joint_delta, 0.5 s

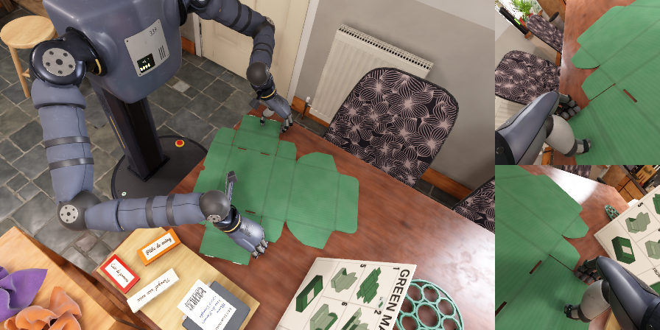R joints 49 37 -52 90 49 -71 18, 597 -181 769, -12 -5 -99, 91 38 -13, 56, tips 15 11 124, 21 82 125, 4 83 125, -13 83 122, -28 84 109. L joints 31 50 -51 128 26 -97 80, 431 219 769, -12 -5 -99, -92 -38 13, 55, tips 15 -12 125, 21 -81 125, 4 -82 125, -12 -83 122, -27 -85 109. Torso joints 611. Base. Camera 734 -443 1612, -28 47 -84, 81 59 6

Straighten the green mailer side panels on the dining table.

R455544510600460475597499t500499500i500499500m500501500r500501500 L494527502505519541457501t500500500i500500501m500500500r500500500
